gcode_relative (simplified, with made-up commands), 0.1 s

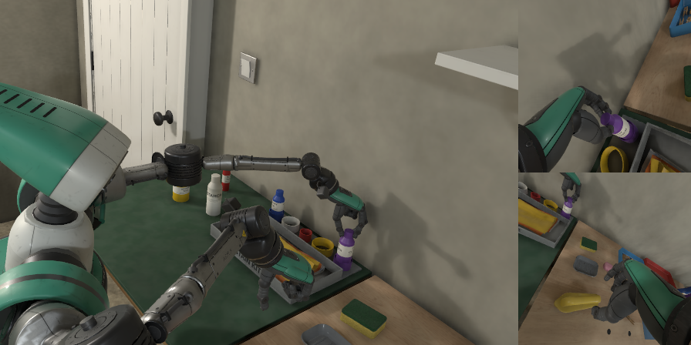R 460 -149 220, 0 0 -100, 98 19 0, 38, tips 15 10 124, 15 83 125, 6 43 75, -10 40 66, -21 39 59. L 769 204 118, 13 -6 -99, -96 23 -14, 18, tips 14 -28 125, 24 -61 126, 6 -60 125, -10 -42 56, -22 -42 51. Base. Camera 170 -845 850, 26 86 -44, 96 -24 11

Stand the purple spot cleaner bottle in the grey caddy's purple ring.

T1 G91 G1 X0.0 Y0.0 Z0.0 A0.0 B0.0 C0.0 S37.5
T2 G91 G1 X0.5 Y0.1 Z-0.8 A0.0 B0.0 C0.0 S3.4
